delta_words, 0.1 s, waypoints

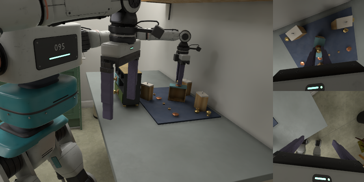R -29 237 516, 0 100 0, -38 0 -92, 128. L 270 373 1160, 1 100 0, 12 0 -99, 24. Base. Camera 497, 2 36 93, 100 -6 0

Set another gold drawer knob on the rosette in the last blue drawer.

R right 1 tipaway 0 L down 5 tipaway 0 open 10 B500500500
